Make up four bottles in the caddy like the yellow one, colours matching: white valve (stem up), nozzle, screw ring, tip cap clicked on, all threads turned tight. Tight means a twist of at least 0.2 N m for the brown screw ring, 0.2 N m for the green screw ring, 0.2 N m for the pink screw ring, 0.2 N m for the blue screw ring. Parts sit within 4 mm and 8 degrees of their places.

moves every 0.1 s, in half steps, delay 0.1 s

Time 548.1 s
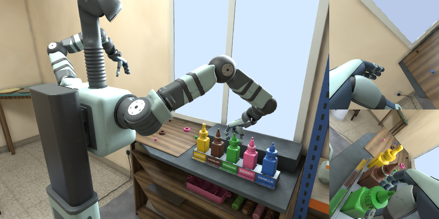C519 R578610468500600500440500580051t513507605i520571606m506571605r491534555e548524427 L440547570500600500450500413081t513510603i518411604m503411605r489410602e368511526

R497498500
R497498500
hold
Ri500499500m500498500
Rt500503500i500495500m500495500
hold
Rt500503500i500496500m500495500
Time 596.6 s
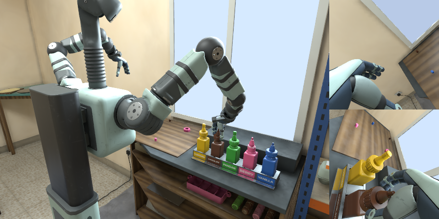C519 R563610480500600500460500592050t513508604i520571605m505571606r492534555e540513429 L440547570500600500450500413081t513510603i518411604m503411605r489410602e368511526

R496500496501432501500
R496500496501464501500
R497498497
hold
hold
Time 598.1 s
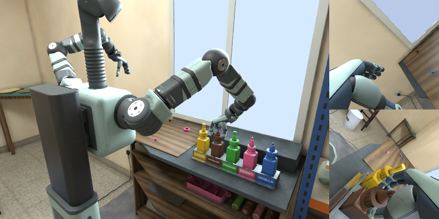C519 R563610481499600500426499568037t513512604i520563605m505562606r492534555e543519431 L440547570500600500450500413081t513510603i518411604m503411605r489410602e368511526

R499500499500508500500i499485497m499486495
R499500499499534499500t502531490i498483496m500484494r500500498
R499500499499564499500t503532490r500500498
R499500499500592500500t503532489r500500498
R500500497500610500500t504533488m499484494r500500498
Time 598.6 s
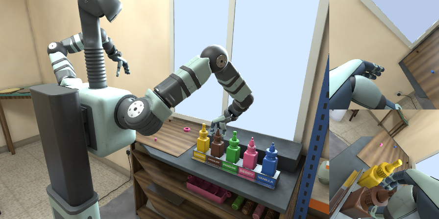C519 R563611481500600499453500588034t512515604i521562605m506561605r492534551e539512428 L440547570500600500450500413081t513510603i518411604m503411605r489410602e368511526

R500502497500614500500t505535487i497483495m499483494r500500498
R501502499499614499500i497482495r500500498
R501502499499608499500r500501498
R501502499499604499500
R501502499500600500500e441482568
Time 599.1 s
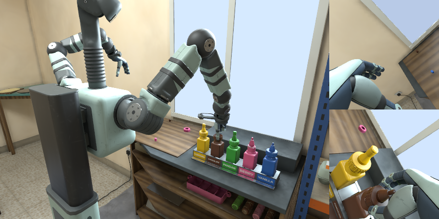C519 R563610480500600499551501586034t512515604i520562605m505561605r492534548e526501433 L439547570500600500450500413081t513510603i518411604m503411605r489410602e368511526

R499502499500596500500e461496555
R499500499499598499500r500501499e462508562
R499500499497602500500
R500500500500608500500
R499500499500614500500
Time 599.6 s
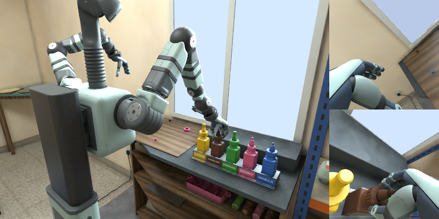C519 R563610479500600499599500512034t512515604i520562605m505561605r492536547e514503451 L439547570500600500450500413081t513510603i518411604m503411605r489410602e368511526

R499500499499616499500
R499500496499618499500
R499500496500616500500
R497500497500616500500
R497500497500616500500
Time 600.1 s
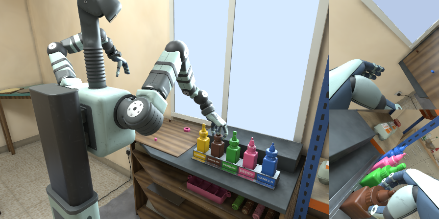C519 R563610479500600499557499418034t512515604i520562605m505561605r492536547e515517464 L439547570500600500450500413081t513510603i518411604m503411605r489410602e368511526

R496500496500616500500
R496500496500610500500
R496500498501592501500t510535487
R494500500501566501500
R494500500501534501500t518534488m498480493
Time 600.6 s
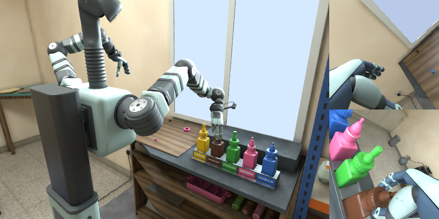C519 R563611479501600498466499406032t502517603i521560605m507563605r492536547e523533469 L440547570500600500450500413081t513510603i518411604m503411605r489410602e368511526

hold
Rt522534487m497480492
hold
Rt515522495i498490497m498487496
R497498497501504501500t500504500i499498500m501499500
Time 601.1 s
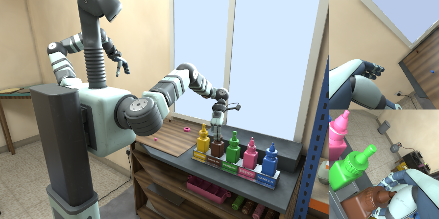C519 R563611479500600498459498409032t504517603i522561605m506562605r492536547e523534469 L439547570500600500450500413081t513510603i518411604m503411605r489410602e368511526

Rt497499500i499499500m501501501e503496497
R500498497500504500500i499500500m501502500
R499498496501504499500t500500499i499500500
R497498497501504499500t501500500i500501500m500502500
R500494497501488501500t501497499i500504500m500504500
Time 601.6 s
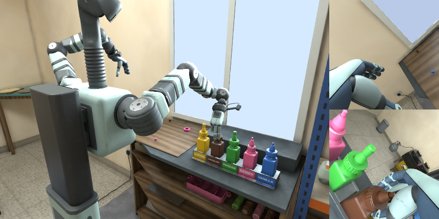C519 R563611479501600499456499410036t501514603i521562605m508564605r492536547e524533468 L439547570500600500450500413081t513510603i518411604m503411605r489410602e368511526

R500486497501448501500t506492501i499508500m499507500r500499503
R500470497500416500500t508492501i499509500m498507500r500498505
R499446499500402500500t508496501i499506500m498504500r500498506
R508438506500400500500t506500501i499501500m499501500r500499505
R532456522501402499500m499499500
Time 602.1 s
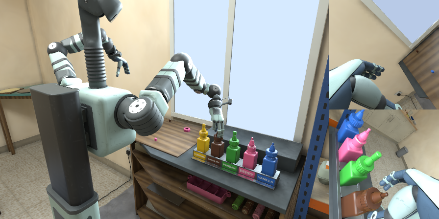C519 R563602480500600499517499401052t510507604i521572605m506571606r492534552e513517466 L439547570500600500450500413081t513510603i518411604m503411605r489410602e368511526

R551486537500402500500r500500502
R561524545500400500500t501501500
R559552546500400500500
R554566543501402501500
R545564537503402500500
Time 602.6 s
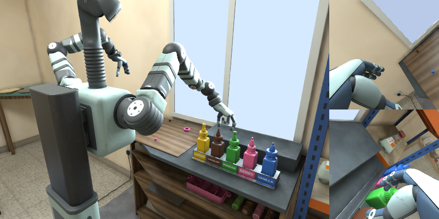C519 R576606491500600498589499454050t512508604i520571605m505571606r492533555e513515464 L440548570500600500450500413081t513510603i518411604m503411605r489410602e368511526

R534558525503402500500
R521544514503418500500
R511522503503454500500
hold
hold
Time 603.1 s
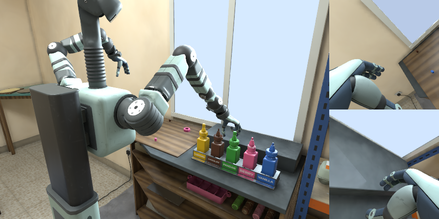C519 R583617497500600499598500518049t512508604i520571605m505571606r492533555e520516461 L439547570500600500450500413081t513510603i518411604m503411605r489410602e368511526

hold
hold
hold
R500502494
hold
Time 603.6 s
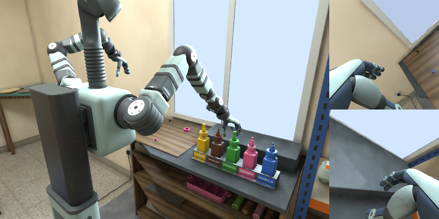C519 R583617497500600500598500519049t512508604i520571605m505571606r492533555e521516460 L439547570500600500450500413081t513510603i518411604m503411605r489410602e368511526

R502500496
hold
hold
hold
B501505505
B503514515
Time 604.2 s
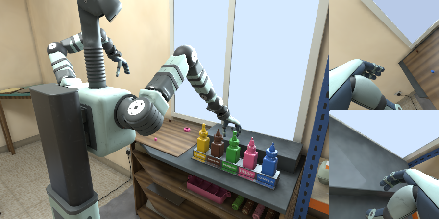C519 R583617496500600500598500519049t512508604i520571605m505571606r492533555e520516461 L439547570500600500450500413081t513510603i518411604m503411605r489410602e367511526

B506526527
B508538538
B509547548
B509554555
B510558559
